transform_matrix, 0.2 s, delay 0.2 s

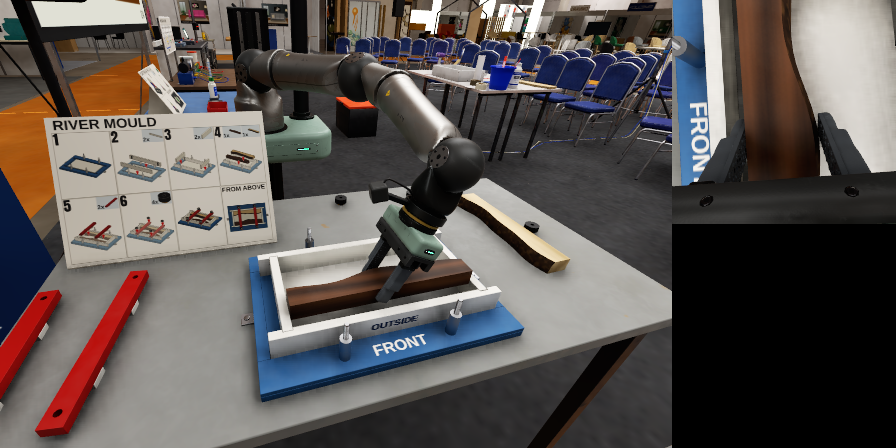R 716 129 72, 0 -45 -89, -100 -1 0, 55. Base. Camera 1080 -55 437, -81 24 -53, 27 96 3
matrix: 0.009 -1.000 0.000 0.716 -0.894 -0.008 -0.448 0.129 0.448 0.004 -0.894 0.072; gripper: 0.055
base: 0.000 0.000 0.000

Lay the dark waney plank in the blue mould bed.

matrix: 0.009 -1.000 0.000 0.716 -0.894 -0.009 -0.447 0.129 0.447 0.004 -0.894 0.062; gripper: 0.045
